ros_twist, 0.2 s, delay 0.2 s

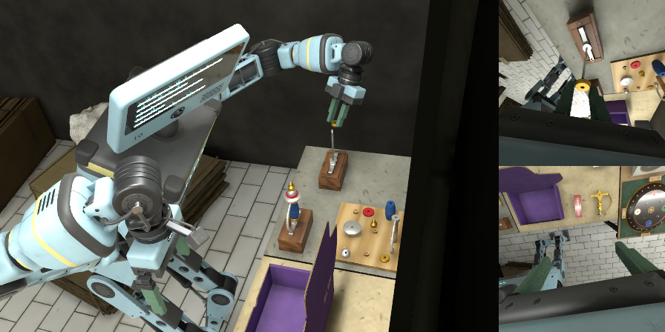R 289 -421 489, 0 0 -100, 0 -100 0, 110. L 464 381 222, -29 -35 -89, 78 -63 0, 26. Base. Camera 634 -895 1187, -26 71 -65, 96 23 -13

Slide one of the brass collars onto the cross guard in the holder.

right_twist: {linear: {x: 0.000, y: 0.000, z: 0.000}, angular: {x: 0.00, y: 0.00, z: 0.00}}
right_gripper: {position: 0.110}
left_twist: {linear: {x: -0.008, y: -0.012, z: -0.031}, angular: {x: 0.01, y: 0.00, z: 0.01}}
left_gripper: {position: 0.016}
cmd_vel: {linear: {x: 0.000, y: 0.000}, angular: {z: 0.00}}
